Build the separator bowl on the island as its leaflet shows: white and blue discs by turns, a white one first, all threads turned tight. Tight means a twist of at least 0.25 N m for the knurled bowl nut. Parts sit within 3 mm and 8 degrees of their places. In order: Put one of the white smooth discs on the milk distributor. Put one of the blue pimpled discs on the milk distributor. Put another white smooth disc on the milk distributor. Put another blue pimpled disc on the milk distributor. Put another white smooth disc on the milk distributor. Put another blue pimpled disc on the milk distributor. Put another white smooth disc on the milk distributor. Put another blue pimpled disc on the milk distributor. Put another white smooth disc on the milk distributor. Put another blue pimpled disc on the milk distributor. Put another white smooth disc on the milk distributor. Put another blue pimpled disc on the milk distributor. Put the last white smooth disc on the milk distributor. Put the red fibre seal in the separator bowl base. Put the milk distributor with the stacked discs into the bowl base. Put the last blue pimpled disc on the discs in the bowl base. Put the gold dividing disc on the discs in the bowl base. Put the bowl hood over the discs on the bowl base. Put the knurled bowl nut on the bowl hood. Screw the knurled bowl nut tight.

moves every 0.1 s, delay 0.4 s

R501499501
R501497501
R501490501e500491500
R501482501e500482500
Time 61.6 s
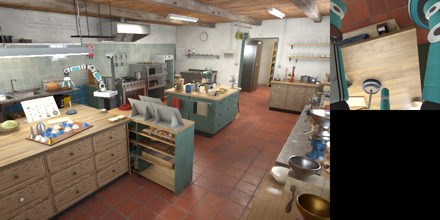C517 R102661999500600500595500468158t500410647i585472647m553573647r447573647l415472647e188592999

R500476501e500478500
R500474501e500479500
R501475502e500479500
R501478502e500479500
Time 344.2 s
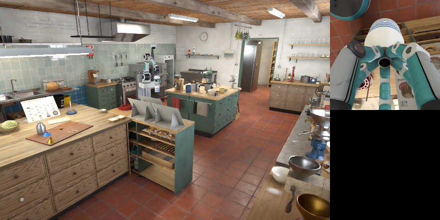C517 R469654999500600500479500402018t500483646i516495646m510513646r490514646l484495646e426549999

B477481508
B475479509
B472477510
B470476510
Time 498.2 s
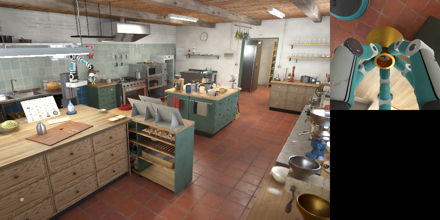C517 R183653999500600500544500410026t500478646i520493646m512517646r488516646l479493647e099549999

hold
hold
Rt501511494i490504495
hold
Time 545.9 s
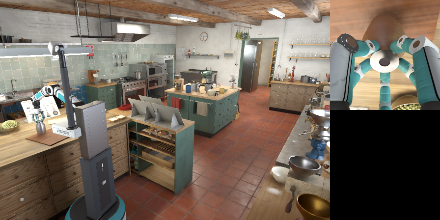C517 R150699805500600500400500495039t500472646i525492646m516522646r484522646l474492646e232601754

R534476473499521500500i479507489r512481489l521506490
R535475473499521499500
R535475473500521499500
R535476473500521500500
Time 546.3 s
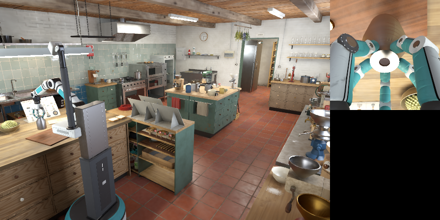C517 R159685798500600500401499514039t500472646i525492646m516522646r484522646l474492646e241584748

R535476473499522500500
R535476474499522499500
R534476474499521499500
R534475473499521499500
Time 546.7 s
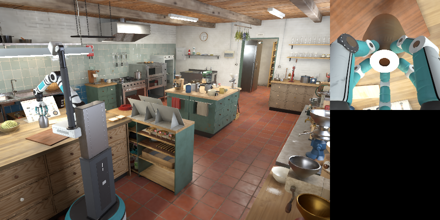C517 R174675785500600501411499545039t500472646i525492646m516522646r484522646l474491646e254567739

R535475473499521500500
R534476475500520500500
R529480479500517499500
R521485484499513499500
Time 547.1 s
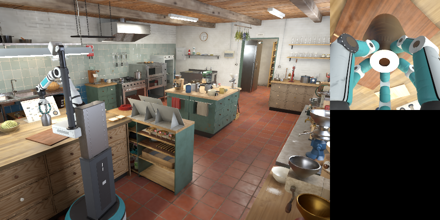C517 R189665773499600500431499572039t500472646i525492646m516522646r484522646l474491646e269556729

R511491492499507499500
R504496498
hold
hold
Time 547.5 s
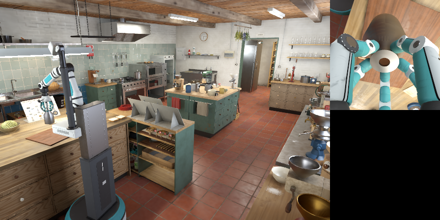C517 R203655762499600501455499589039t500472646i525492646m516522646r484522646l474491646e286550719

hold
B498500501
B495499502
B492499503
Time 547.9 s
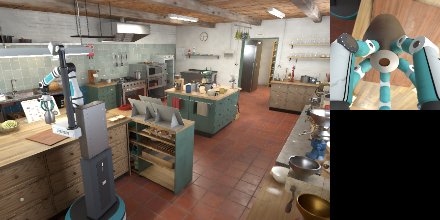C517 R206654760500600500461500592039t500472646i525492646m516522646r484522646l474491646e289549718

B489498505
B485498506
B482497507
B479496509
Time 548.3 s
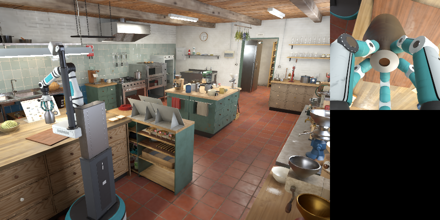C517 R206654759501600500461500592039t500472646i525492646m516522646r484522646l474491646e289549717

B475496510
B472496511
B469495513
B466494515
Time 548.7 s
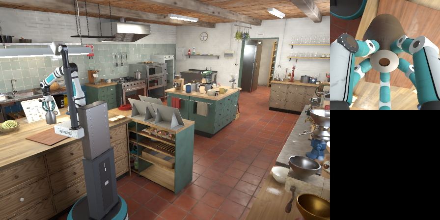C517 R211654755500600500459500591039t500472646i525492646m516522646r484522646l474491646e295549715

Ri479506489m488481489l522506489 B463494515
B461494516
B458493518
B455492519
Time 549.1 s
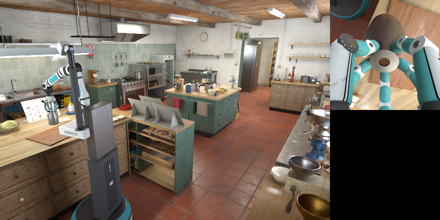C517 R221654748500600500456500590039t500472646i525492646m516522646r484522646l474491646e307549710

B452492520
B450492521
B448491522
B445490523
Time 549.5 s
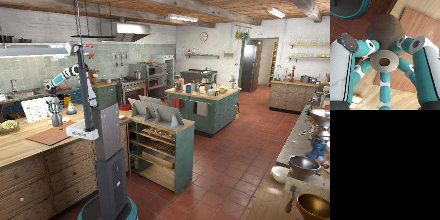C517 R236654738501600500451500587039t500472646i525492646m516521646r484522646l474491646e323549705

B443490524
B441490524
B439489525
B437489526
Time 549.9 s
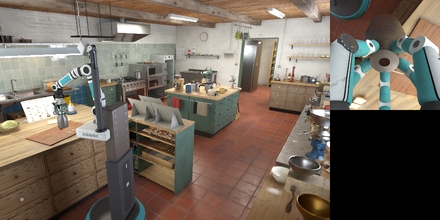C517 R256654726500600500446500584039t500472646i525492646m516521646r484522646l474491646e345549699

B435489527
B434488528
B433488528
B431488528
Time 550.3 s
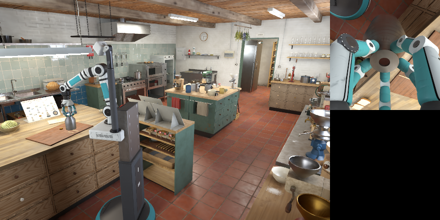C517 R280654714500600500439500580039t500472646i525492646m516521646r484522646l474491646e371549694

B430488529
B429487530
B428487530
B428487530
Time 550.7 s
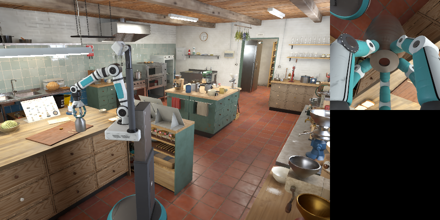C517 R308654703500600500433500574039t500472646i525492646m516521646r484522646l474491646e400549690

B428487531
B427487531
B426487530
B426486530
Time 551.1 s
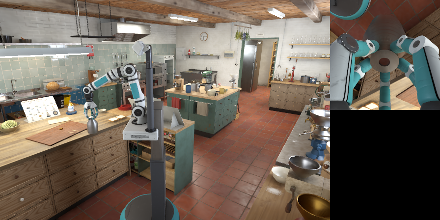C517 R339654693500600500426500568039t500472646i525492646m516521646r484522646l474491646e432549689

B426486531
B427487531
B427487531
B428487530
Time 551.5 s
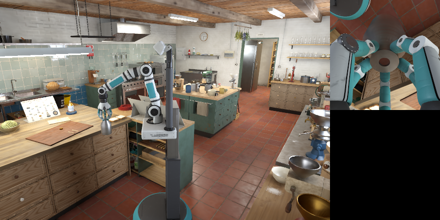C517 R372654686500600500420500560039t500472646i525492646m516521646r484522646l474491646e465549691

B428487530
B429487530
B430488529
B431488528
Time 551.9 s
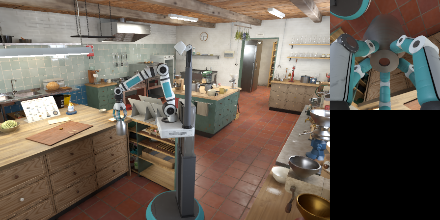C517 R405654683500600500415500552039t500472646i525492646m516521646r484522646l474491646e497549697

B432488528
B434488528
B436489527
B437489526
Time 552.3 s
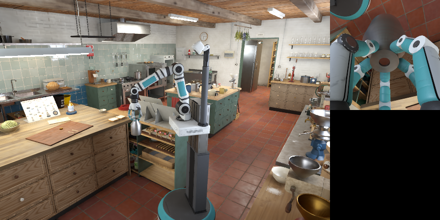C517 R438654683500600500410500544039t500472646i525492646m516521646r484522646l474491646e528549705

B439489526
B441489525
B443490524
B444491523
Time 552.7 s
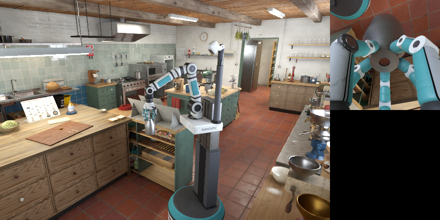C517 R468653685500600500407500536039t500472646i525492646m516521646r484522646l474491646e556549715

Ri479505489m489481489r511482489l522506488 B447491522
B450491521
B452492520
B454493519
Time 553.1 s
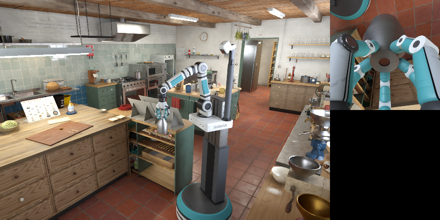C517 R495654689500600500404500529039t500472646i525492646m516521646r484522646l474491646e581549726

B457493518
B460493517
B463494515
B466494514
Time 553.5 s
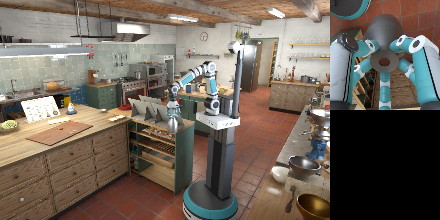C517 R518654695500600500403500523039t500472646i525491646m516521646r484521646l474491646e601549737

B469495513
B472495512
B475496510
B478497509
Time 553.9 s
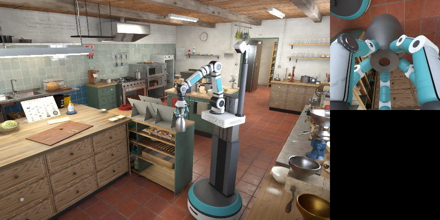C517 R536653700500600500402500517039t500472646i525491646m516521646r484521646l474491646e616549746

B482497508
B485497506
B488498505
Ri479507489m488482489r510482490l522505488 B491499504
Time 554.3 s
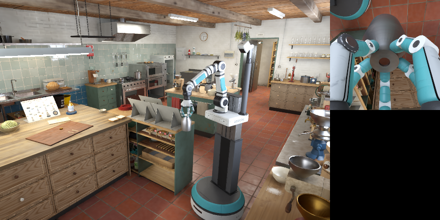C517 R548653704500600500401500514039t500472646i525491646m516521646r484521646l474491646e627549754

B495499502
hold
B497500502
B493499506
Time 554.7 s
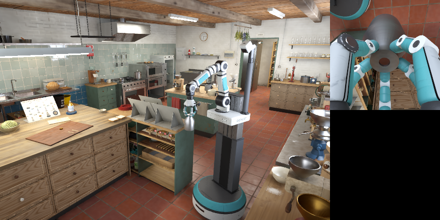C517 R555653707500600500401500512039t500472646i525491646m516521646r484521646l474491646e632549758

B487498510
B482497514
B477496518
B472495522
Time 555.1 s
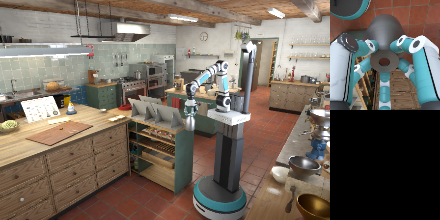C517 R556654707500600500401500511039t500472646i525492646m516521646r484521646l474491646e634549759

B467494526
B463494530
B459493534
B455491537
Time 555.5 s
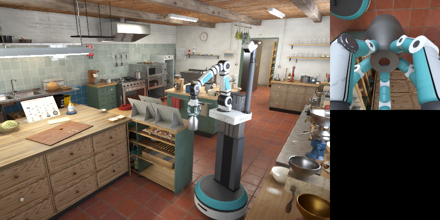C517 R565653708500600500400500507039t500472646i525492646m516521646r484521646l474491646e641549763

B451490540
B447490543
B444489545
B441488548
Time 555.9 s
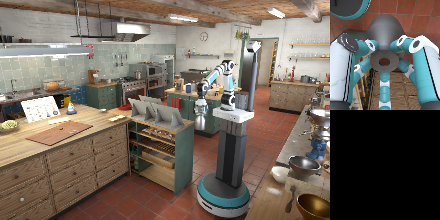C517 R583654711500600501400500498039t500472646i525492646m516521646r484521646l474491646e653549773

B438488550
R499498502499501500500t500517492i479505489r511483491 B435487552
B434487554
B432486555
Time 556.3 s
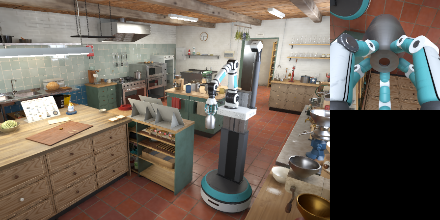C517 R609654719500600501401500485039t500472646i525492646m516521646r484521646l474491646e670549789

B430486556
B430485558
B429485558
B429485558
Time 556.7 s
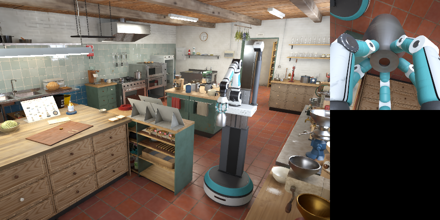C517 R639653733500600500405500470039t500472646i525491646m516521646r484521646l474491646e688549812

B429485558
B430485557
B430486556
B431486556
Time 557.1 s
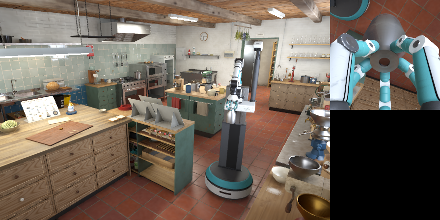C517 R668653754500600500412500453039t500472646i525491646m516521646r484521646l474491646e702549840

B433486554
B436487552
B438488551
B440488549
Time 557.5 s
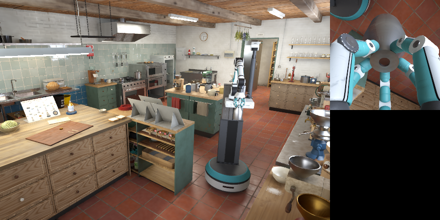C517 R693654779500600500421500438039t500472646i525491646m516521646r484521646l474491646e712549870

R499499501 B443489546
B446489544
B450490541
B454491537
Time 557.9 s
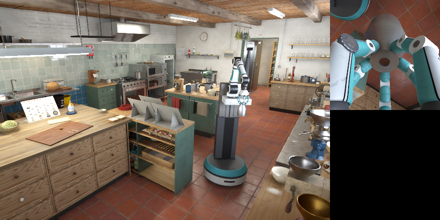C517 R713653807500600500432500426039t500472646i525491646m516521646r484521646l474491646e716549899

B458493534
B462493531
B466494527
B471495523
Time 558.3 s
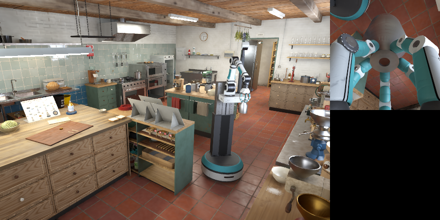C517 R725653832500600500443500418039t500472646i525491646m516521646r484521646l474491646e716549924

B476496519
B481497515
B486498511
B492499507
